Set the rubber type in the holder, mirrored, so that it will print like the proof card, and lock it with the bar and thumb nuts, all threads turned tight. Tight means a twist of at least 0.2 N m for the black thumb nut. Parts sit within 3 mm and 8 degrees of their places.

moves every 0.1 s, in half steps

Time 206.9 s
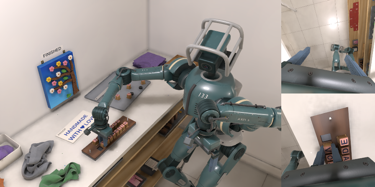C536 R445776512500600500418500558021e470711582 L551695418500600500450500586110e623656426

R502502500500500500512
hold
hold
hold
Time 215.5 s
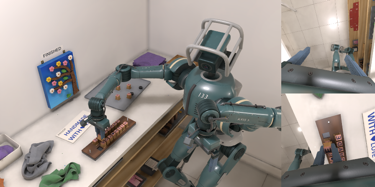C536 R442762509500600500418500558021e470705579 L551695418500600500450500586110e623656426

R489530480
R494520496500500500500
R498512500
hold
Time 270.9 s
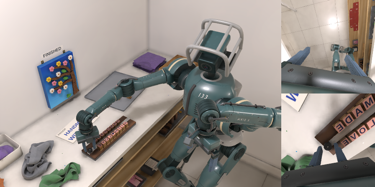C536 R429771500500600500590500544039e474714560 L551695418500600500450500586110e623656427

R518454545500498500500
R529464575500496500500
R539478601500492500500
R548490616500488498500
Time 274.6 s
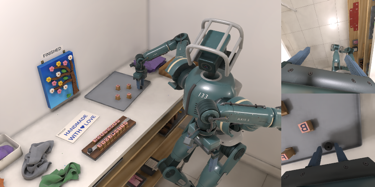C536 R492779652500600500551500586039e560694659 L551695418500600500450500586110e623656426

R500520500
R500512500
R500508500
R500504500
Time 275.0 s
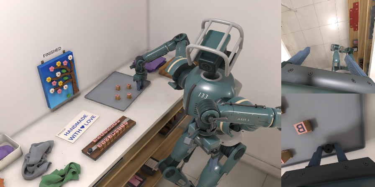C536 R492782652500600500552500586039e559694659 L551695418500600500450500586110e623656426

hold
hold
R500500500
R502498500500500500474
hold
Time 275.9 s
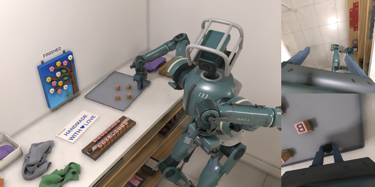C536 R492781652500600500552500586025e559694659 L551695418500600500450500586110e623656426

R500464500e514498498
R500444498500498500500e520494495
R498432490500494500500e520490495
R493436464500476500500
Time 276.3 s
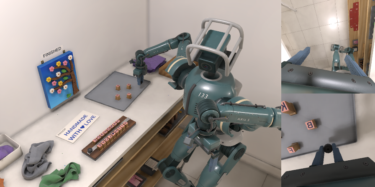C536 R491769650500600500548500588025e563692658 L551694418500600500450500586110e623656426

R486450438500454500500
R483470419500430498500
R481482407500412500500e456506505
R479490403500406500500e448512508
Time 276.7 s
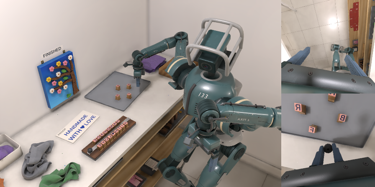C536 R488763635500600501505499600025e558691659 L551695418500600500450500586110e623656426

R479494403498404500500e436516506
R479498403498402500500e428518504
R479498403500404500500e422518503
R481498403500404500500e412520495
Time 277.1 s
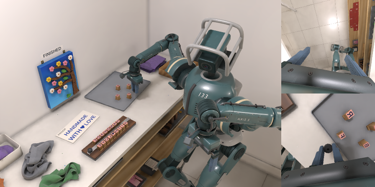C536 R483762612500600500431500573025e543695660 L551695418500600500450500586110e623656426

R481498403500404500500e408522489
R479498403500404500500e399526481
R481498403500404500500
R479496403500402500500
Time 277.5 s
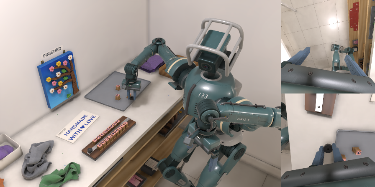C536 R479762592500600500400500510025e522700656 L551694418500600500450500586110e623656426

R481500403500402500500
R481504403500404500500
R481510405500408500500
R481524417500428500500
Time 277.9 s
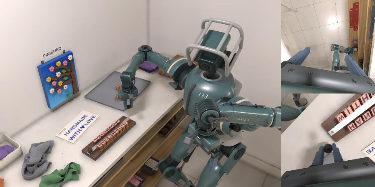C536 R475763571500600501417500445025e500707645 L551695418500600500450500586110e623656426

R486536432498454500500
R493538460498476500500
R497532484
R498522498
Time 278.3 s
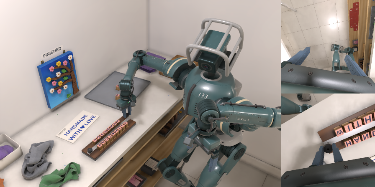C536 R474770564500600500427500432025e492712637 L551695418500600500450500586110e623656426

R498512500
hold
hold
hold
R504500500
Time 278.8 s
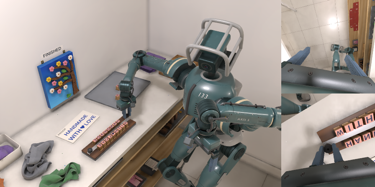C536 R474771564500600500426500432025e492712637 L551695418500600500450500586110e623656426

R506502498
R506506498
R502508500
R500510500
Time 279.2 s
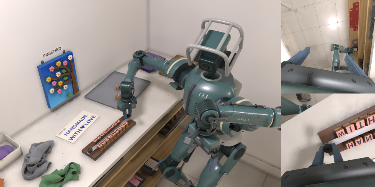C536 R474773564500600500426500433025e492713637 L551695418500600500450500586110e623656426

R500508500
R500508500
R500508502e498494496
hold
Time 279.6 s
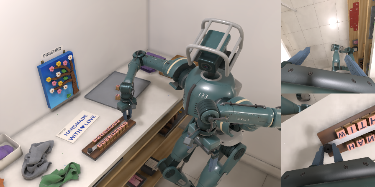C536 R474774564500600500426500432025e492712637 L551695418500600500450500586110e623656426

hold
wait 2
R500504500
R500506500
R502506502
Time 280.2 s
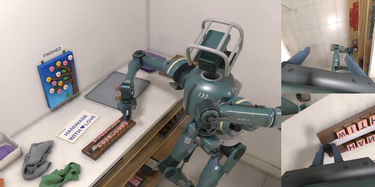C536 R474775564500600500426500433025e492712637 L551695418500600500450500586110e623656426

R502504502500504500500
R502506502500532500500
R500506500500562500500
R500506502500588500500
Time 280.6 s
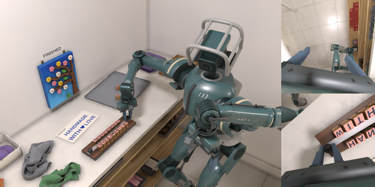C536 R474775564500600500413500450025e492712637 L551695418500600500450500586110e623656426

R500506502500604500500
R500506502500612500500
R500506502500612500500
R500506502500612500500
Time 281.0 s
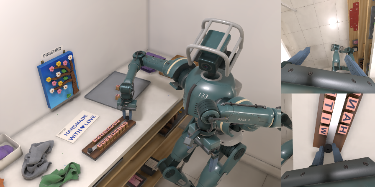C536 R474775564500600500403500525025e492713637 L551695418500600500450500586110e623656426

R500506502500612500500
R500506502500614500500
R500506502500614500500e500496502
R500506502500612500500
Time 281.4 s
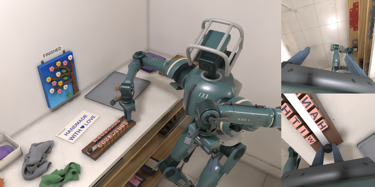C536 R474775564500600500452500587025e492713637 L551695418500600500450500586110e623656426

R500506502500612500500
R502506502500612500500
R502506502500612500500
R502506502498614500500
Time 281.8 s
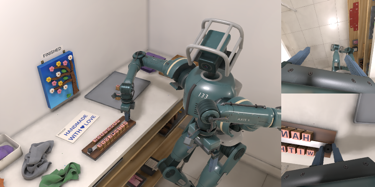C536 R474775564500600500530500596025e492714637 L551695418500600500450500586110e623656426

R502506502498614500500
R502506502500612500500
R502506502500610498500
R502506502500598498500e500498502
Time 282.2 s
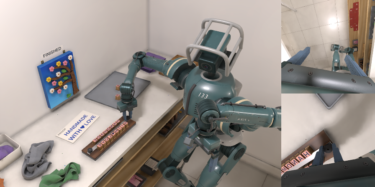C536 R474775564499600500590501545025e492714637 L551695418500600500450500586110e623656426

R502506502500582498500
R502506502500550500500
hold
hold
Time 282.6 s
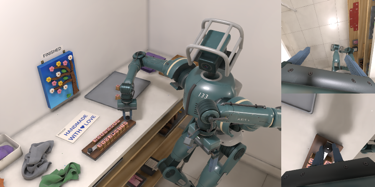C536 R474775564499600500600501508025e492714637 L551695418500600500450500586110e623656426

hold
R502506502500500498510
R502506502500500498508
hold
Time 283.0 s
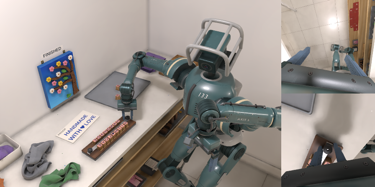C536 R475776564501600500600499508033e492714637 L551695418500600500450500586110e623656426

hold
R500496500500484502500
R500494500500452500500
R500494500500422500500
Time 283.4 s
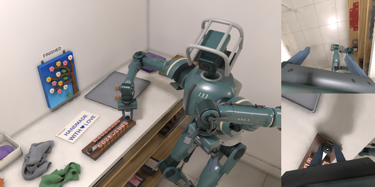C536 R475775564500600500597500523033e492714637 L551695418500600500450500586110e623656426

R498496500500402500500
R500498500500392500500
R500500500500388500500
R500502500500388500500e498492498
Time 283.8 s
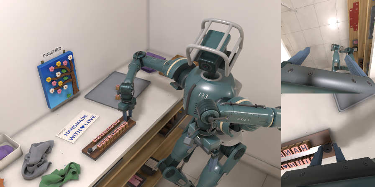C536 R475775564500600500555500583033e492714637 L551695418500600500450500586110e623656426

R500500500500386500500
R500500500500388502500
R500500500500388502500
R500500500500386500500
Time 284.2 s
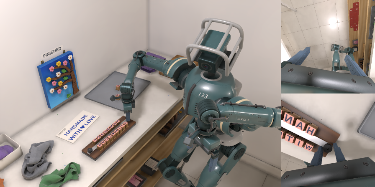C536 R475775564500600500477500597033e492713637 L551695418500600500450500586110e623656426

R500500500502386500500
R500500500502388500500
R500500500500386500500
R500500500500388500500
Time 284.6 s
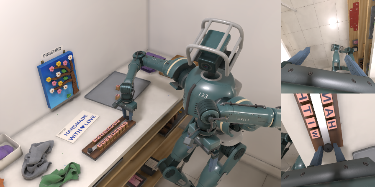C536 R475775564500600500412500548033e492713637 L551695418500600500450500586110e623656426

R500500500500388500500
R500500500500386500500
R500500500500386500500e498490498
R500500500502388500500
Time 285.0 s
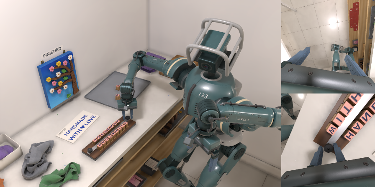C536 R475775564500600500402500479033e492713637 L551695418500600500450500586110e623656426

R498500500500388500500
R500502500500386500500
R500500500500388500500
R500500500502388500500
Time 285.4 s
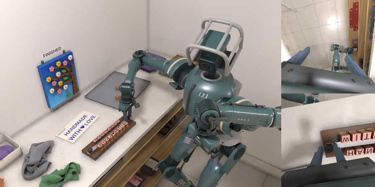C536 R475775564500600500458500409033e492712637 L551695418500600500450500586110e623656426

R500500500502388500500
R500500500500394500500
R500500500500406500500
R500500500500434500481
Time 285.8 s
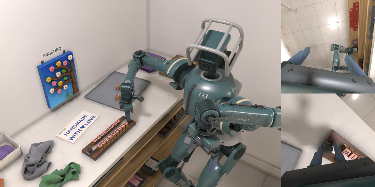C536 R475775564500600500532500405033e492712637 L551695418500600500450500586110e623656426

R500500500500470500500
R500500500500492500500
hold
R500500500500518500500
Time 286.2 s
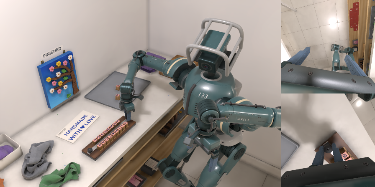C536 R475775564500600500545500411025e492712637 L551695418500600500450500586110e623656426

R500500500500548500500
R500500500500578500500
R500500502500598500500
R500500502500608500500e500494502
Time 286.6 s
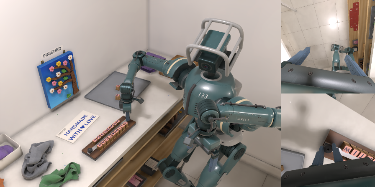C536 R475775564500600500497500400025e492713637 L551695418500600500450500586110e623656426

R500500502500614500500
R500500502500614500500
R500500502500614500500
R500500502498612500500
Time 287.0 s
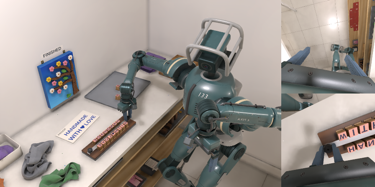C536 R475775563500600500424500435025e492713636 L551695418500600500450500586110e623656426

R500500502498614500500
R500500504500614500500
R500500504500612500500
R502500504500612500500
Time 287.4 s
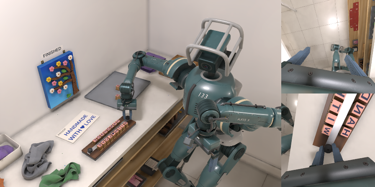C536 R474775563500600499400500501025e492713637 L551695418500600500450500586110e623656426

R502500504500614500500e500496500
R502500504500614498500
R502500504500614498500
R502500504500612498500
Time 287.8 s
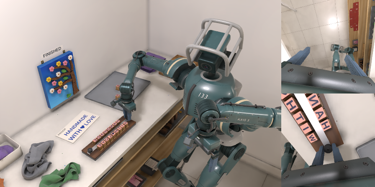C536 R474775563500600499441500581025e492713637 L551695418500600500450500586110e623656426

R502500502500612498500
R504500502500612498500
R504500502500612500500
R504500502500614500500
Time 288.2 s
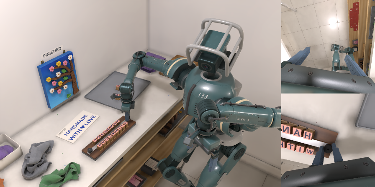C536 R474775564500600500508500600025e492714637 L551695418500600500450500586110e623656426

R504500502500614498500e500494502
R504500502498612498500
R504500500498612500500
R502500500500606500500
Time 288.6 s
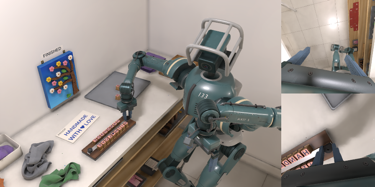C536 R474775564500600500585500553025e492713637 L551695418500600500450500586110e623656426

R502500500500592500500
R502500500500564500500
R502500500500532500500
hold
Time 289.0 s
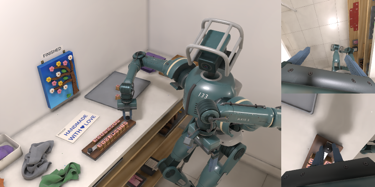C536 R474775564500600500600500508025e492714637 L551695418500600500450500586110e623656426

hold
R502500500500500500510
R502500500500500500508
hold
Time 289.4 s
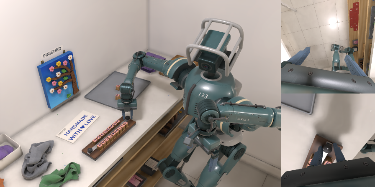C536 R475775564500600500600500507033e492714637 L551695418500600500450500586110e623656426

hold
R498500500500494500500
R500500500500468500500
R500500500500436500500
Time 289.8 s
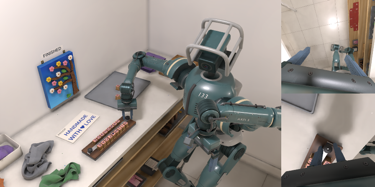C536 R475775564500600500599500516033e492714637 L551695418500600500450500586110e623656426

R500500500500410500500
R500500500500396500500
R500500500500390500500
R500500500500386500500
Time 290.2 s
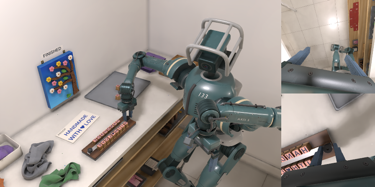C536 R475775564500600500563500577033e492714637 L551695418500600500450500586110e623656426

R500500500500388500500e498492498
R500500500500388500500
R498500500500388500500
R500500500500386500500
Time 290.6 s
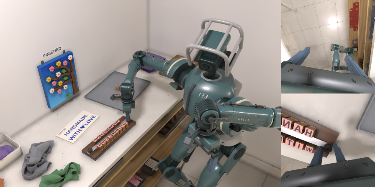C536 R475775564500600500487500599033e492713637 L551695418500600500450500586110e623656426

R500500500500386500500
R500500500500386500500
R500500500500388502500
R500500500500388502500
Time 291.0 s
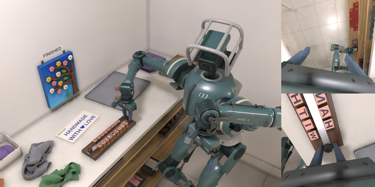C536 R475775564500600500418500557033e492713637 L551695418500600500450500586110e623656426

R500500500502388500500
R500500500502386500500e498494500
R500500500500388500500
R500500500500388500500
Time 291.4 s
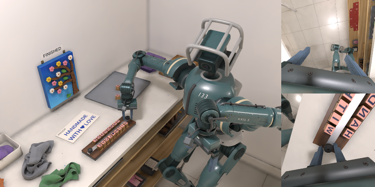C536 R475775564500600500402500479033e492713637 L551695418500600500450500586110e623656426

R500500500500388500500
R500500500500388500500
R500500500500386500500
R500500500502386500500
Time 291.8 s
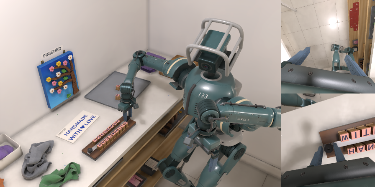C536 R475775564500600499449499414033e492713637 L551695418500600500450500586110e623656426

R500500500502388500500
R500500500500390500500e498494496
R500500500500400500500
R500500500500418500481
